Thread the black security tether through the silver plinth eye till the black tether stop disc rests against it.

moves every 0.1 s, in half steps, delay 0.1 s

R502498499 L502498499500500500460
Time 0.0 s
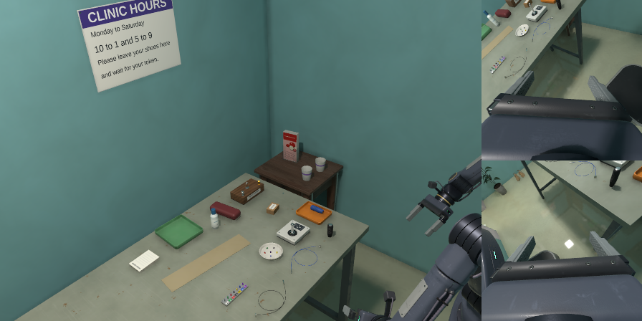C530 R654762555429565473479516596110e730657547 L577759456492561579593533484110e622657422

L491500507498498501460
L472504520494494502460
L453510535488490504500
L438514547485486507460
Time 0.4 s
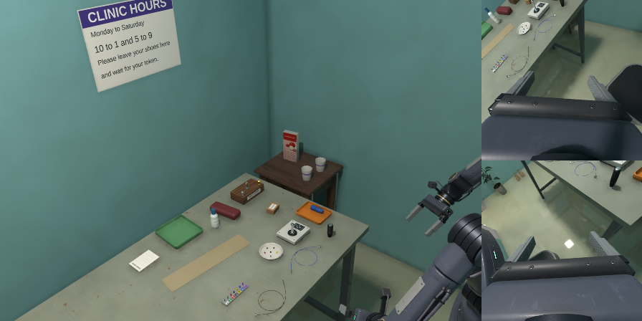C530 R654762555429565473479516596110e730657547 L571761460488564576593533486093e621658423

L431514561482484509460
L430516566482482509460
L436518574480480511460
L440518576480480511466
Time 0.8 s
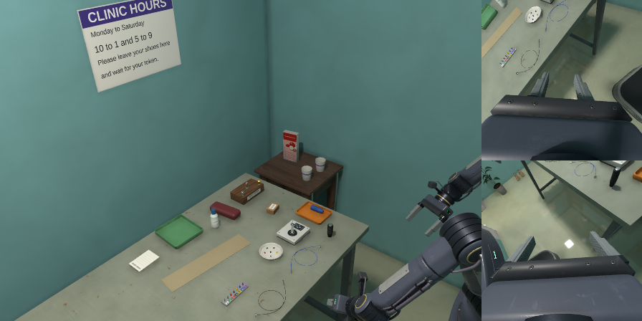C530 R654762555429565473479516596110e730657547 L556765473476572565592537492036e617659426

L447518578480480511500
L450520581479480512500
L457522578477480510500
L465520571480480511500
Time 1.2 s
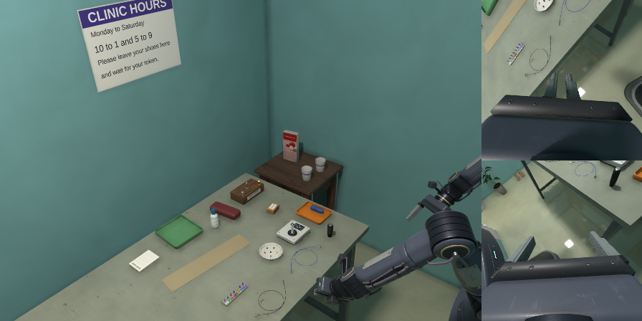C530 R654762555429565473479516596110e731657547 L546769490463579549590543499016e610662435

L473518565482480509500
L476518560482482509500
L476516560483482511500
R503500500 L481514546485486510500
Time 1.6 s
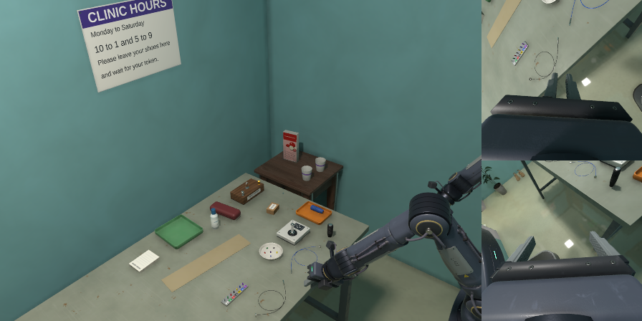C530 R654762555429565473479516596110e731657547 L540773502453581534587549505016e609663458

L486508534488490507500
L492502516494494505500
hold
hold
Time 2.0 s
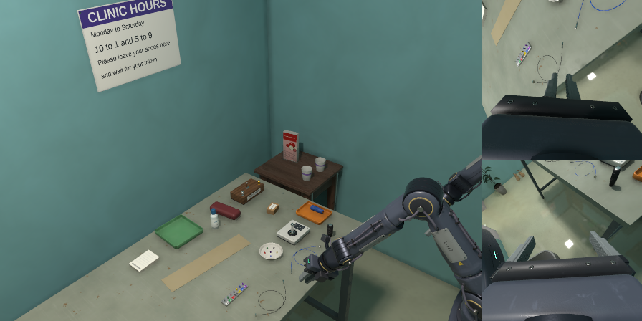C530 R654762555429565473479516596110e731657547 L538775507448581527585552506016e612665472

hold
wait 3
L504496499
hold
hold
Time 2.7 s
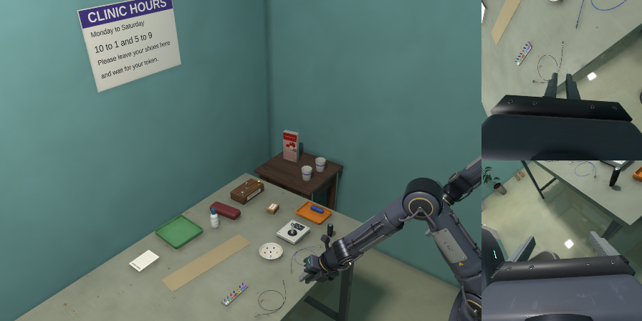C530 R654762555429565473479516596110e731657547 L538775507448581527585552506016e613665472

hold
L494508502497498492500
L485518507493498485500
L477524516490498477500
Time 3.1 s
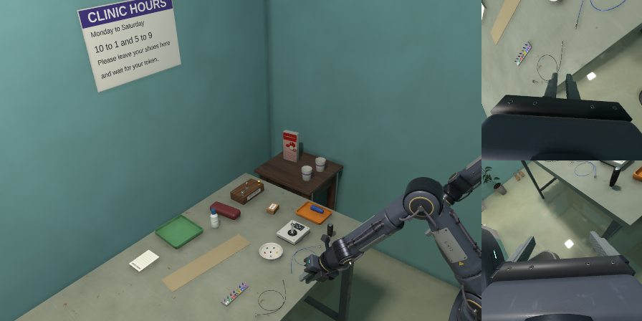C530 R654762555429565473479516596110e731657547 L537776507451583525587549506016e614668479

L472528517488496472500
L469530519484496467500
L468532518484496467500
L470532517484496467500
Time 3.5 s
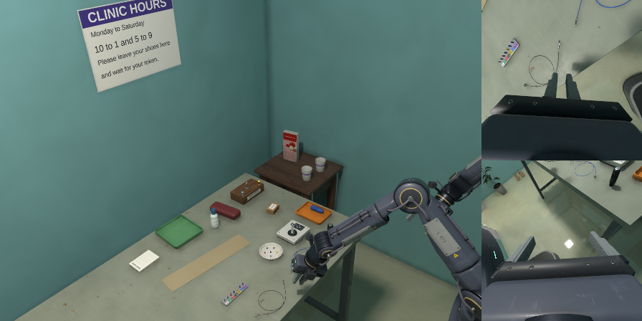C530 R654762555429565473479516596110e731657547 L531782511469594516595531504016e611683496

L472532517485496468500
L472530517483496470500
L476526514486496473500
L482518512491498479500
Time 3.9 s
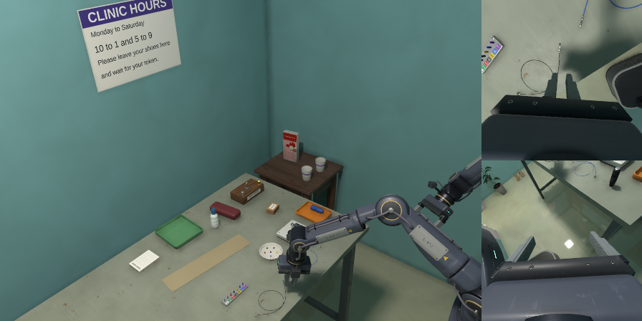C530 R654762555429565473479516596110e731657547 L525788515490599504599509505016e600702498

L489512509493498485500
L495504504497500492500
hold
hold
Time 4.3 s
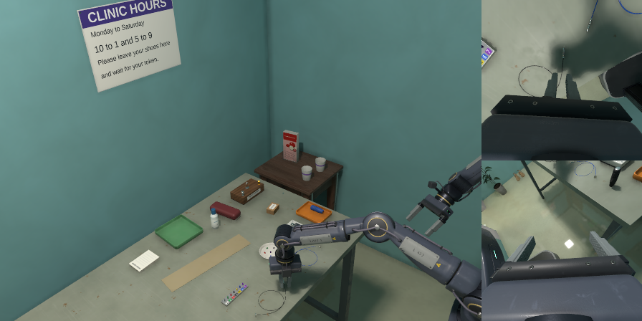C530 R654762555429565473479516596110e731657547 L523791516500600499600500506016e595710496

hold
hold
L501514502500502500500
L501530502500504500500
L503534500
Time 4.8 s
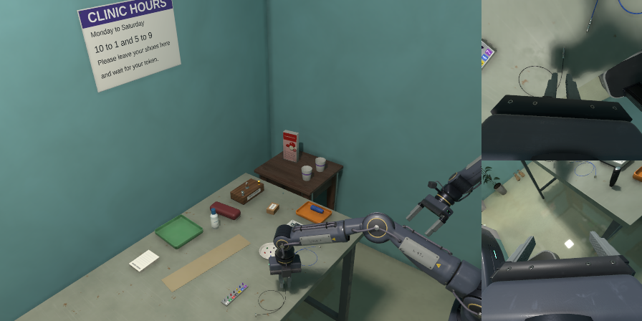C530 R654762555429565473479516596110e731657547 L523793517500600500600500505016e595711496

L503524500
L503516500
L503512500
L502508499
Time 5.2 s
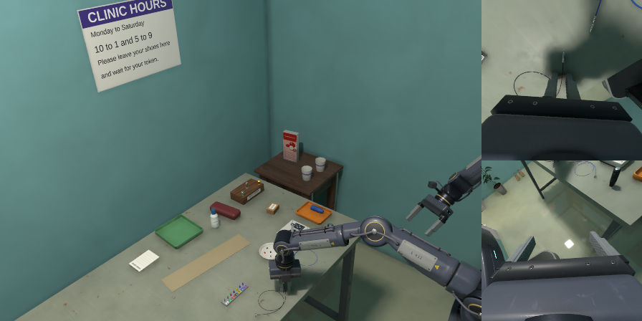C530 R654762555429565473479516596110e731657547 L523798517500600500600500504016e594714497

L502504499
L502504499500502500500
hold
hold
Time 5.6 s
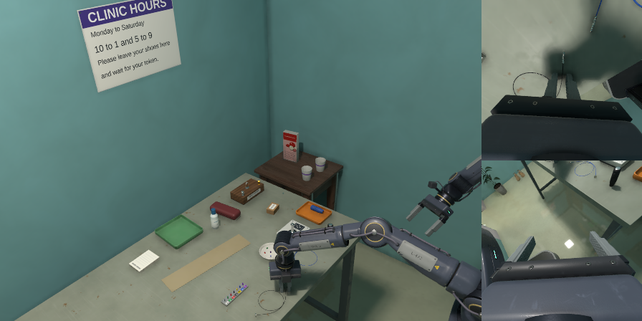C530 R654762555429565473479516596110e731657547 L523798517500600500600500503016e594714496

L502504499500500500484
hold
hold
hold
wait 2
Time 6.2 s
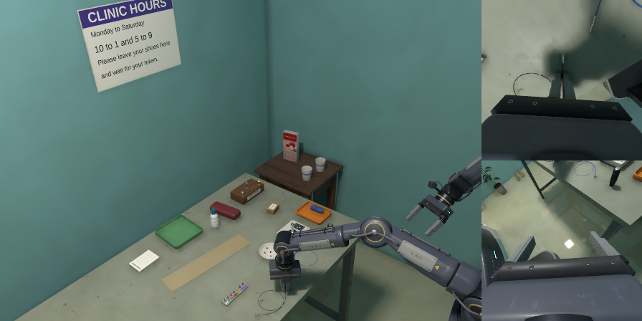C530 R654762555429565473479516596110e731657547 L523798517500600500600500503000e594714496

L500502497
L502486496501500502500
L502468496502500506500
L502452496507502515500
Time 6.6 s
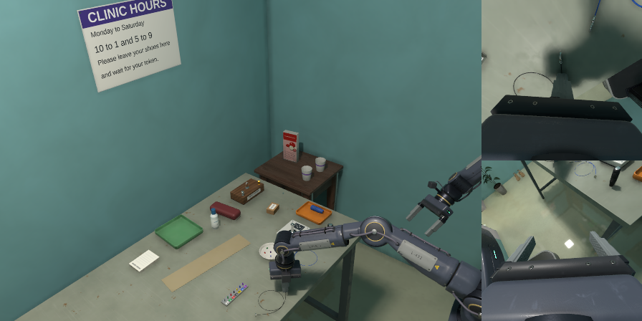C530 R654762555429565473479516596110e731657547 L523796517499600501600501503000e595711497

L505446493510502523500
L507444489514504527500
L507440489515504532500e552414502
L507438489516506533500
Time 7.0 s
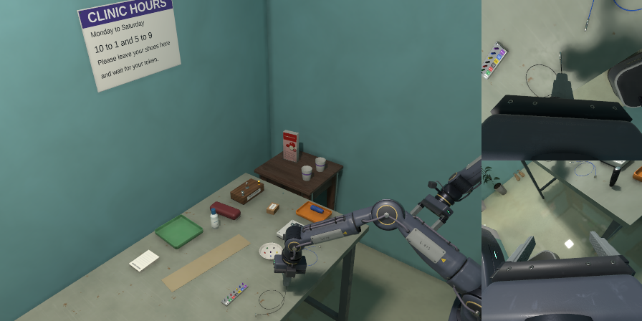C530 R654762555429565473479516596110e731657547 L523785515480598510598520501000e605693498

L507438489516506533500
L507434487516504533500
L510426487516504533500
L513414484512504528500
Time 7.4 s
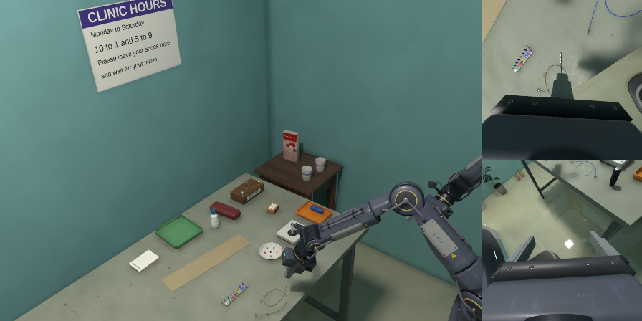C530 R654762555429565473479516596110e731657547 L525771513459588522591542502000e614676490

L516400482509504524500
L521390478506502513500
L523392477501500504500
L523390477
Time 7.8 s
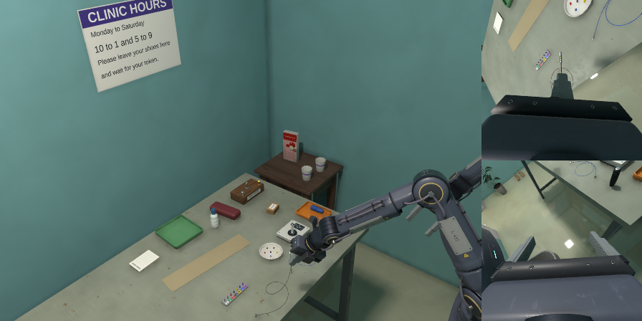C530 R654762555429565473479516596110e731657547 L529750509449582527585552502000e625662480

L524392478498498497500
L524388476498498497500
L523390477496498495500e548478487
L524392478e543482486
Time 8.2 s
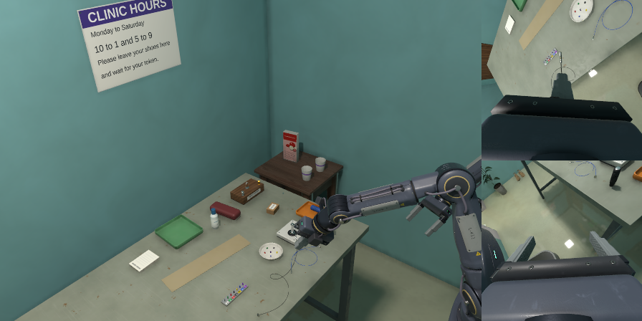C530 R654762555429565473479516596110e730657547 L533728504451583525586550502000e636656476

L524390478496500498500
L524388476496500498500
L524388476
L523388477498498497500
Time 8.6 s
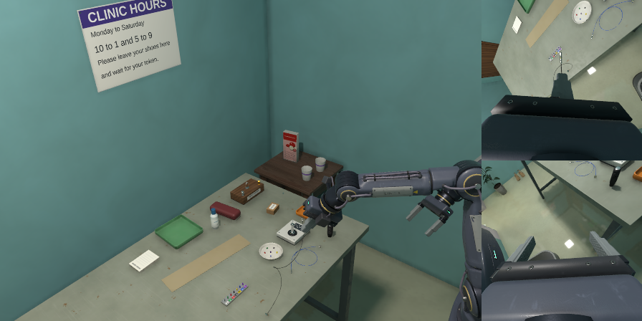C530 R654762555429565473479516596110e731657547 L538706500452584524587549501000e643652471

L524388478496498498500
L525388477496498498500
L525390477498500497500
L524388476498500497500
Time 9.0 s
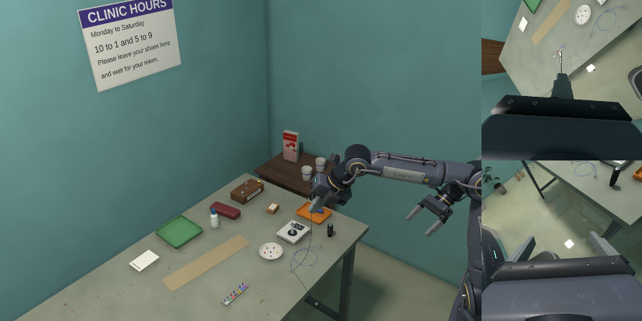C530 R654762555429565473479516596110e730657547 L543684496453586522588548501000e645650466

L524390476496498498500
L524398478496498498500
L521404481498498497500
L518424483
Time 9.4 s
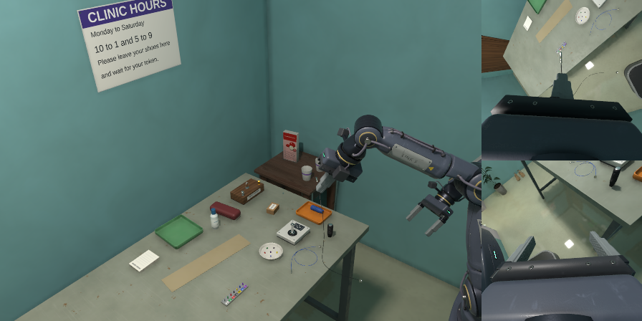C530 R654762555429565473479516596110e730657547 L547663491454587519588547501000e640651464

L514448489499500498500
L509472495
hold
L502498499
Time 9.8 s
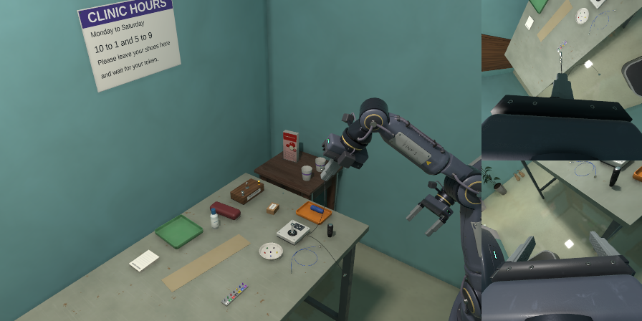C530 R654762555429565473479516596110e731657547 L549656490455587519589546501000e636652464

hold
hold
hold
hold
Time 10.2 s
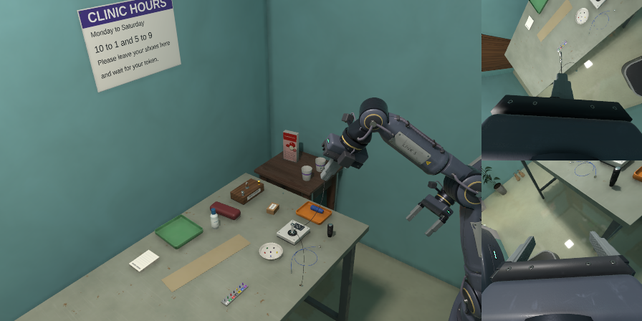C530 R654762555429565473479516596110e731657547 L548656490455587519589546501000e636652464

hold
hold
hold
hold
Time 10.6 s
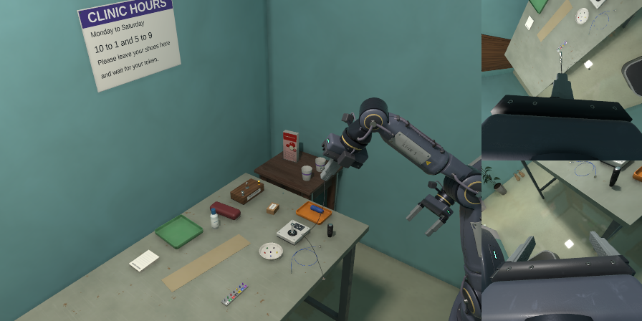C530 R654762555429565473479516596110e731657547 L548656490455587519589546501000e636652464

hold
hold
hold
hold
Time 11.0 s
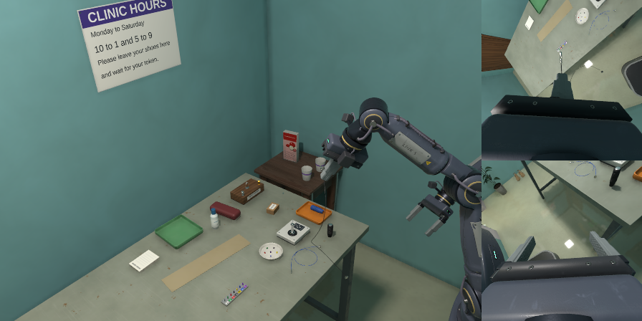C530 R654762555429565473479516596110e731657547 L548656490455587519589546501000e636652464

hold
hold
hold
hold
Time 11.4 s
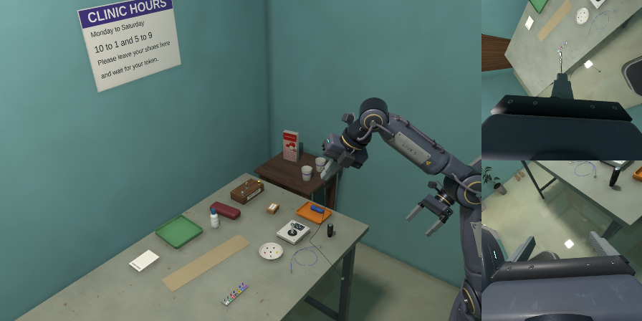C530 R654762555429565473479516596110e731657547 L548656490455587519589546501000e636652464

hold
hold
hold
hold
